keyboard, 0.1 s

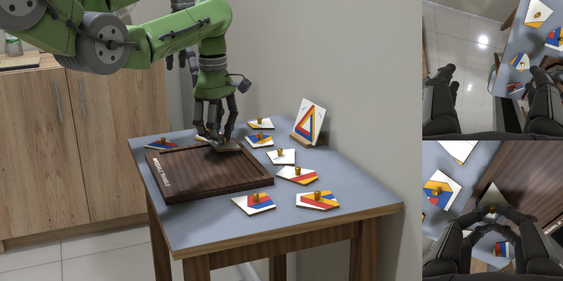R -12 415 1066, 0 100 0, -58 0 -81, 6, tips 18 -11 146, 18 11 146, -18 6 144, -18 -6 144. L -76 317 1280, 0 100 0, 48 0 -88, 126, tips 18 74 147, 18 -74 147, -18 -74 147, -18 74 147. Base. Camera 462, -2 37 93, 100 6 0

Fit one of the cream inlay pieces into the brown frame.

R> d2 f2 s1 e1 x6 index 0 1 0 middle 0 1 0 ring 0 -1 0
